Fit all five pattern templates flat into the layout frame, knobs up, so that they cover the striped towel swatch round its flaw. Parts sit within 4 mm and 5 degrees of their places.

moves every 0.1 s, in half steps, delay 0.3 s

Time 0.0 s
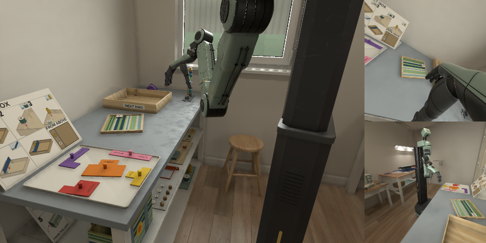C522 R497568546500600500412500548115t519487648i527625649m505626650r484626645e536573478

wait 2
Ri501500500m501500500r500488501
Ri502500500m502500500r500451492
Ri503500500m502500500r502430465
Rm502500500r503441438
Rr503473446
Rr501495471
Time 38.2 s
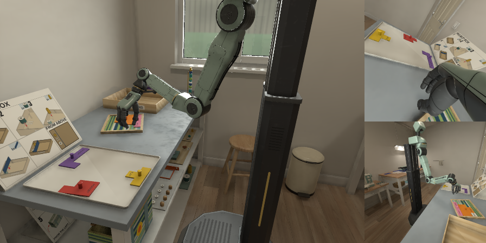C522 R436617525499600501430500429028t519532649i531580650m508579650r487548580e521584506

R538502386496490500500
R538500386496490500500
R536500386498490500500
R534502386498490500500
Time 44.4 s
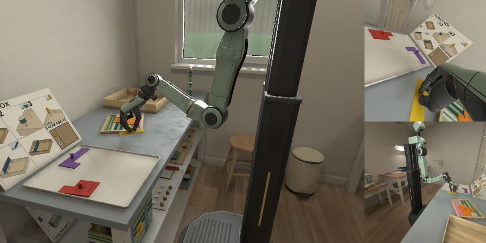C522 R439618518500600498402500478004t520542648i531564650m509566650r487552567e539590492

R474520582502526500500
R482526561504520500500
R488526535504512502500
R493522516
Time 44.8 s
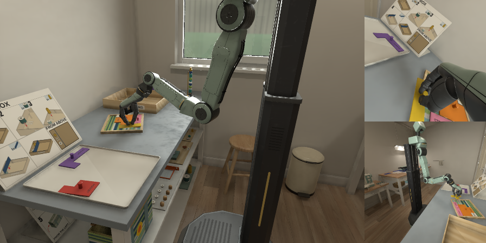C522 R431620541500600498400500503004t520542648i531564650m509566650r487552567e530587500

R498512506502502500500
R500506500
hold
hold
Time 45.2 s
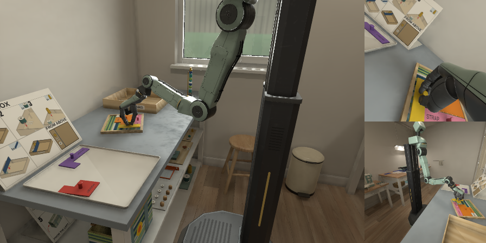C522 R429625550500600499401500513004t520542648i531564650m509566650r487552567e527586502

hold
R498502500502502502500
R496504500
R498506498
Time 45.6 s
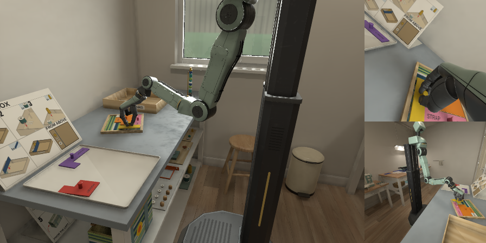C522 R429626550500600500401500513004t520542648i531564650m509566650r487552567e527586502

R500506500
R500506500
R500508500
R500508498
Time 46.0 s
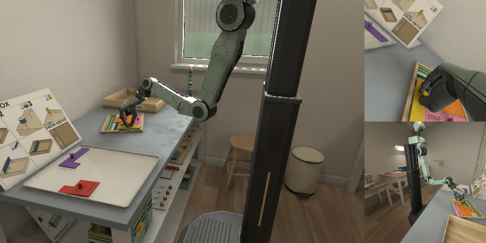C522 R428627550499600500401499514004t520542648i531564650m509566650r487552567e528586502

R502508498
R502506498
R504504498
R504502498
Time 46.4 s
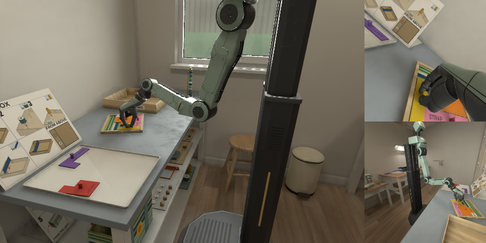C522 R428628550499600500401499514004t520542648i531564650m509566650r487552567e528587501

R504502498
hold
R502502498
hold
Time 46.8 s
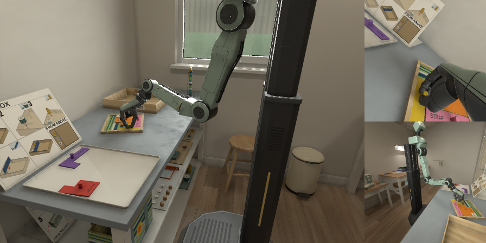C522 R429629550499600500401499514003t520543648i531564650m509566650r487552567e529587501

hold
R500500500
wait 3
Rt501506498i499498499m499496498
Rt500501500i500499500m500499500
Rt500499500i500501500m500501500
hold
Rt500499500i500501500m500501500
Rt500499500i500501500m500501500
Rt500495500i500505500m500504500
Rt500494500i500506500m500505500
Ri500505500
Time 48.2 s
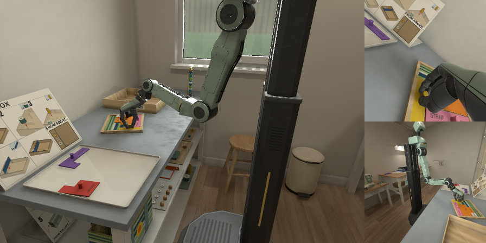C522 R429629550499600500401499514006t520541648i531565650m508568650r487552567e529587501

Rt500496500i500501500m500501500
Rt500496500i500503500m500503500r500499503
R502498500t500492500i500508500m500507500r500499506
R502490498t500491500i500508500r500499506
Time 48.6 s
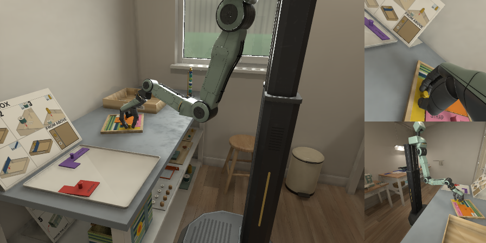C522 R429629550499600500401499514017t520536648i531571650m508573650r487552567e529587501

R500476498t500497501r500499506
R500464500t500502501r500498505
R498456500t500505501r500498505
R496460494t500504500
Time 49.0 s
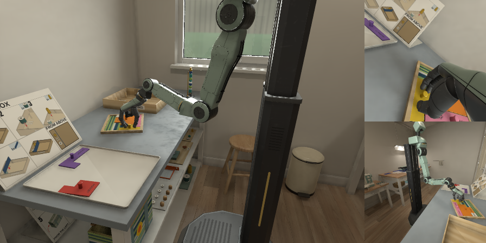C522 R429628550499600500401499514030t519529648i531577650m508579650r487551573e529587501

R489472479500502498500
R477484460500504498500r500500501
R462492435500506500500
R452498413500510500500
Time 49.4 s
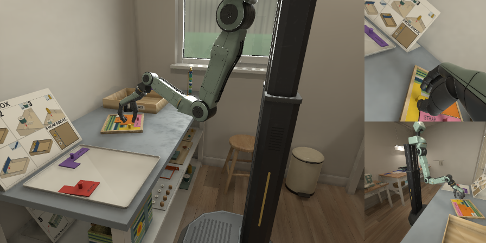C522 R428619549499600501401499515029t520532649i531579650m509580650r487549579e528586502

R445500400500510500500
R441500394500510500500
R439500392498510500500
R439500394498510502500
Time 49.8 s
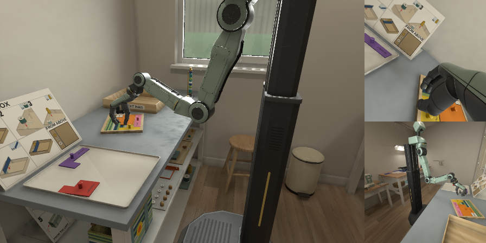C522 R421618536500600501402500519028t520532649i531579650m509580650r487549580e525586498

R439498394500510502500
R441500392500510500500
R441498392500510500500
R441500394498510502500
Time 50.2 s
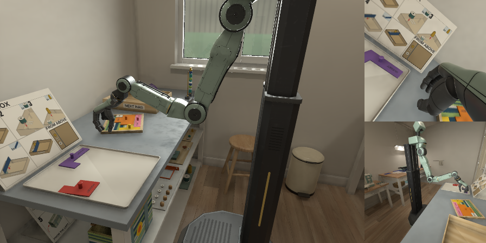C522 R406618509500600500404500528028t520532649i531579650m509580650r487549580e519585492

R441504396498510502500
R446508404500510500500
R455512419500508500500
R466518440498506502500
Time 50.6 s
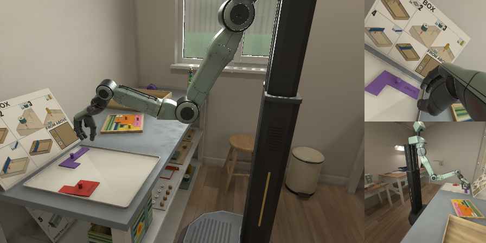C522 R393618486500600500407500536028t520532649i531579650m509580650r487549580e508581484

R482518467
R493514487
R498510498
hold
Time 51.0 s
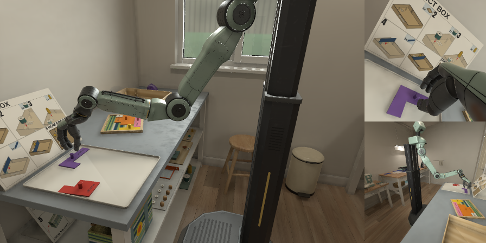C522 R385621470501600500409501541028t520532649i531579650m509580650r487549580e498575476

hold
hold
hold
R500508500
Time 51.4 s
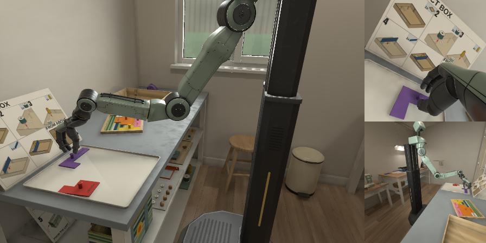C522 R384623469500600500409500541028t520532649i531579650m509580650r487549580e497575476

R500516500t500502500i500498500m500497500
R502524500t500505500i500495500m500494500
R502530500t500505500
R500526500t500505500i500495500m500494500
R500518500t500504500i500495500m500494500
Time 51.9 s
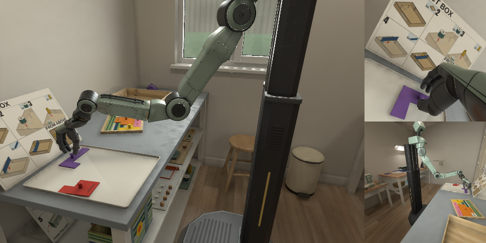C522 R384625469500600500409500541027t520533649i531579650m508579650r487549580e497575476

R500508500t500504500i500495500m500494500
Rt500505500i500495500m500494500
Rt500505500i500495500m500494500
Rt499500500i500495500m500499499
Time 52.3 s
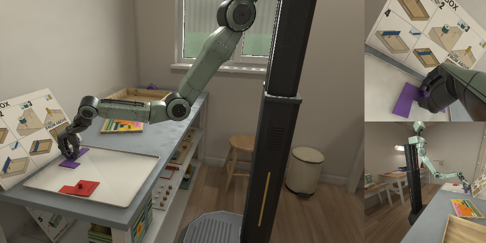C522 R384630469500600500409500541014t520539649i531572650m509572650r487549580e498575476

Ri499494500
R500504500t500505498i499499499m499496498
Rt500510497i499498498m499493498r500500498
Rt501514496i499497498m499492497r500500496
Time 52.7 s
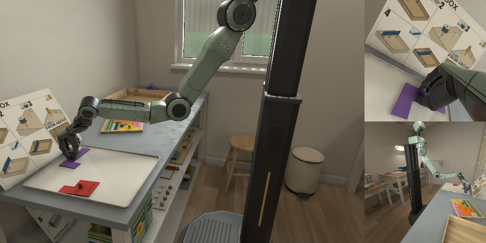C522 R384630469500600500409500541007t520541649i531567650m509567651r487549580e498575476

R500498500
R500490500r500500496
R500472500t500510497r500500497
R500456500t500508498i499497499m500494498r500500497
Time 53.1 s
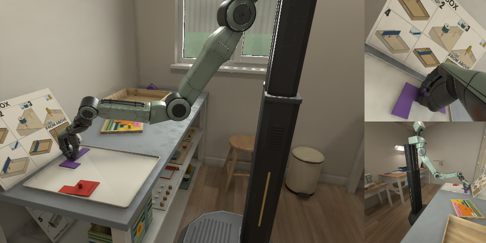C522 R384630469500600500409500541004t520542649i531565649m508566650r487549578e498575476

R500454500r500501497
R498460500r500501497
R498476500r500501497
hold
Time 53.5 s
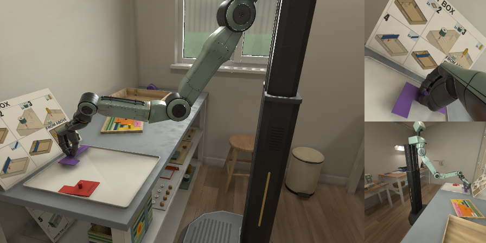C522 R384625469500600500409500541003t520543649i531565650m508566650r487549573e498575476

Rr500501497
hold
R500498502
R502498506
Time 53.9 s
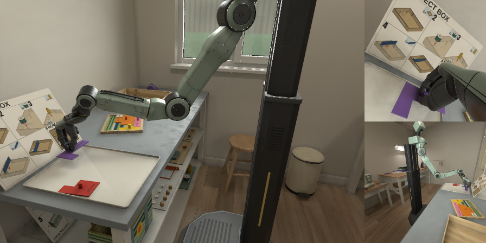C522 R384620468500600500409500541004t520543649i530565650m508566651r487550570e497575476

R501498514
R504498534500496500500
R506496559500492500500
R510494585500490500500
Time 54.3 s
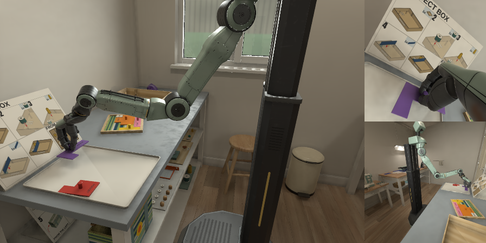C522 R384619469500600500409500541004t520543649i530565650m508566651r487551567e497575476

R513492603500490500500t499510497r500501500
R515494613500488500500t499511497i499496498m500493497
R512494617500486500500t499512496i499495498
R512498619500488500500
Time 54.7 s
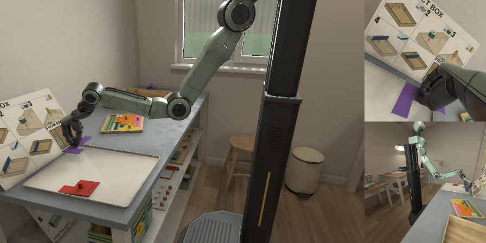C522 R385619478500600500407500538004t520543649i530565650m508566651r487551567e499577481

R512500619500488500500
R514500617502488500500
R514498619502488500500
R512498617500488500500
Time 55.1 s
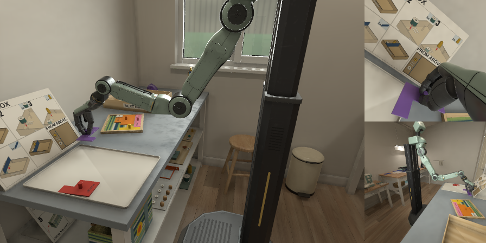C522 R388618507500600500404500527003t520543649i530565649m509567651r487552567e502578492

R512498617500488500500
R514502619500486500500
R514502619502486500500
R512506615502488500500
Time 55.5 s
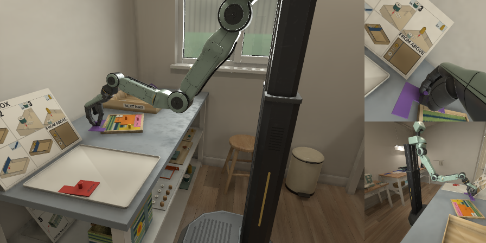C522 R390618530500600500402500519003t520543649i531565649m509567651r487552567e501576503

R513512607500490500500
R510520589500492502500
R508524567502492502500
R505524540
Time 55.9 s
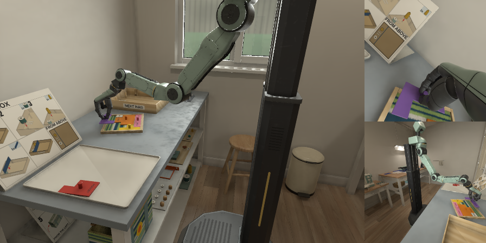C522 R393619559500600500400500507003t520543649i531565649m509567651r487552567e497569517

R503522518
R502516504i499496499m499492496
R500506500500500500500
hold
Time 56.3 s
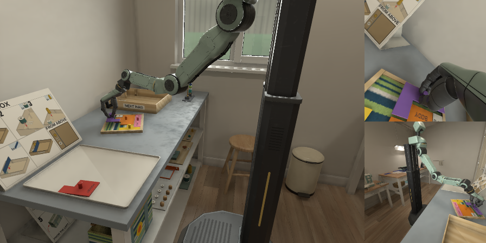C522 R395624574500600500400500502003t520543649i531565649m509567651r487552567e495563527

hold
hold
R498504498504500498500
R496508496506502496500
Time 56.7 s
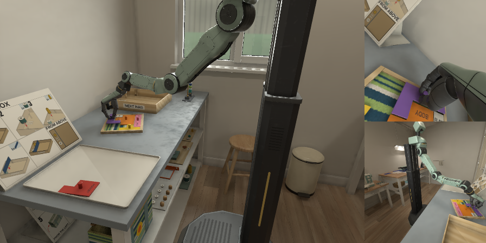C522 R395626575500600500400500502003t520543649i531565650m508566650r487552567e494562528

R498510496
R498510498
R500508502
R500506502
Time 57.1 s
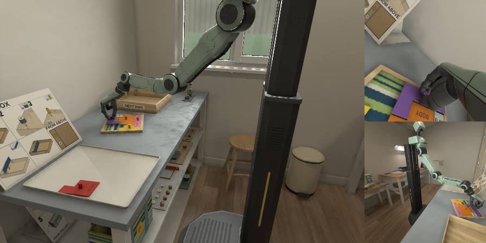C522 R395627575501600503400501502003t520543649i531565650m508566650r487552567e494562527

R502504502
R502502502
R502502504500502500500
R502502504
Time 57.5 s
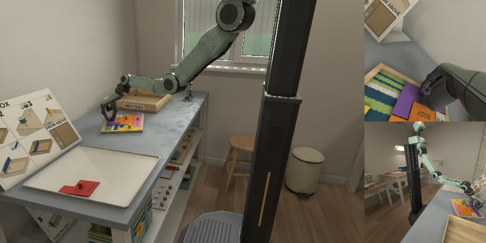C522 R395629575501600503400501503003t520543649i530565650m508566650r487552567e494562527

Rt499510497i500497499m499493497
Rt499508498i500498499m499494497
R500502500
Rt499510497i499497499m500493497
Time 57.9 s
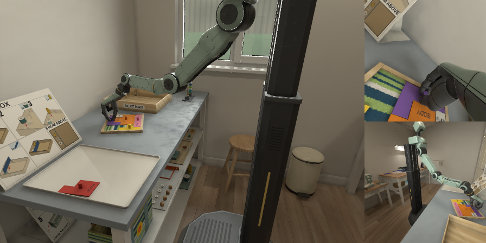C522 R395629575501600503400501503003t519543649i530565650m508566650r487552567e494562527

Rt499508498i499498499m500495498
Rt500503499i500499499m500498499
Rt500499500i500501500m499500500
Rm500501500
Rt500499500i500501500m500501500
Rt500499500i500501500m500501500
Rt500497500i500503500m500503500
R500502500t500494499i500508500m500509499r500499503
Rt500493499i500510500m501509499r500499506
Rt500493500i500509501m501505500r500499506
Rt500495501i500509501m500502501r500499507
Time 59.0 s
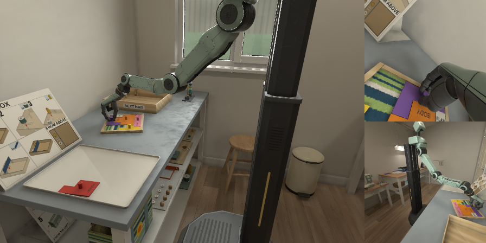C522 R395629575501600503400501504007t520541649i531567649m507568650r487552567e494562527

R500498500t500496501i499511501m500504501r500499506
R498494500t500498500i499511501m500504500r500498505
R498482500i500511501
R498470500t500501500i501506501
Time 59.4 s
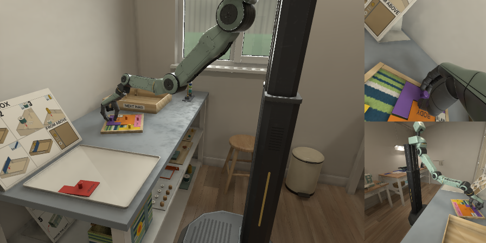C522 R395629575501600503400501503023t519534648i531575649m508576650r487550575e494562527

R500462500i501496500
R500458496500498498500i501493500
R501466484500496498500i500494500
R502476466500494500500
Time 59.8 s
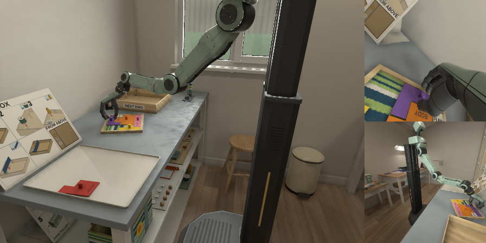C522 R395626576501600503400501504032t519532648i530587650m508580650r487548579e494562527

R508490438498490500500
R510496412498484500500
R513500393498480500500
R514500383498478500500
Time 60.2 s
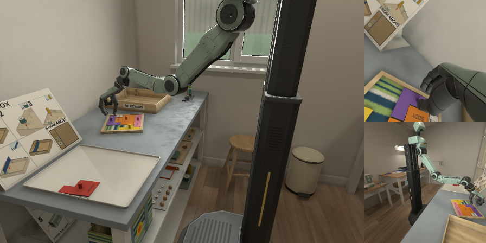C522 R396618572502600503400502501028t519533649i531580650m508580650r487548579e495564525

R514500379498478500500
R514502379498478500500
R512502379498476498500
R512500379498476498500
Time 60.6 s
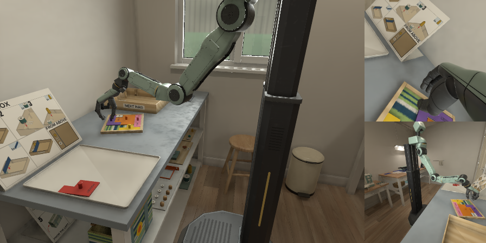C522 R398617553501600503401501489028t519533649i531580650m508580650r487548579e501573514

R514500379498478500500
R514502379498478500500
R514502379496478500500
R512500379496478500500
